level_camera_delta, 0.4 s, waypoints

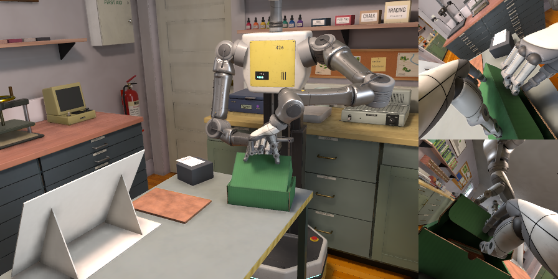R 190 513 1329, -27 69 -68, -25 -73 -64, 20, tips 16 32 134, 24 68 135, 7 69 136, -12 69 131. L 167 476 1263, 0 100 0, 95 0 -32, 73, tips 9 10 133, 17 -110 135, 7 -47 80, -11 -44 71. Base. Camera 637, -1 30 96, 100 5 0

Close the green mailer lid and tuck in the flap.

R502528505507500497501t500499500i500501500m500501501r500500500 L507518517500500500501t500499500i501495498r500500500
